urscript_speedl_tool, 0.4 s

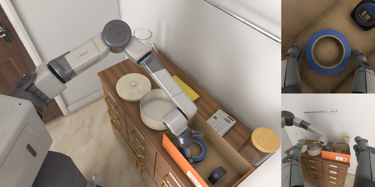R -63 521 101, 64 7 77, 77 -1 -64, 126, tips 0 -75 146, 12 74 147, -12 74 147. L 216 894 385, 45 89 -9, -20 0 -98, 126, tips 0 75 146, 12 -73 147, -12 -73 147. Camera 924, -2 79 62, 100 2 0

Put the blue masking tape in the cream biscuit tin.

speedl(in_tool([0.000, 0.000, 0.000, 0.00, 0.00, 0.00]), a=5) # right
rq_move(0) # right
set_thumb([0.000, 0.000, 0.000]) # right
set_index([0.000, 0.000, 0.000]) # right
set_middle([0.000, 0.000, 0.000]) # right
speedl(in_tool([0.000, 0.000, 0.000, 0.00, 0.00, 0.00]), a=5) # left
rq_move(52) # left
set_thumb([0.000, -0.036, 0.001]) # left
set_index([0.000, 0.028, -0.001]) # left
set_middle([0.000, 0.032, 0.001]) # left
